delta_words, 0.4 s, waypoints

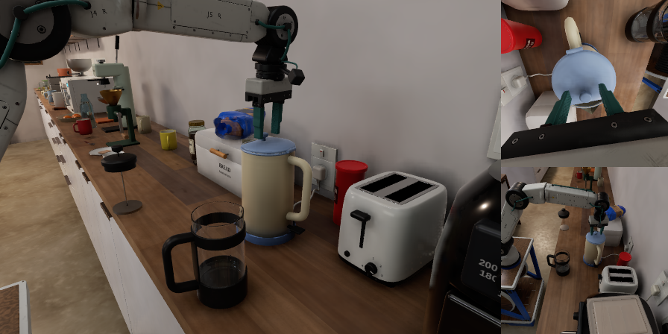R 35 168 719, -6 100 5, -67 0 -74, 52. Camera 436, -1 34 94, 100 2 0

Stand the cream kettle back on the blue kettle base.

R right 54 down 7 near 47
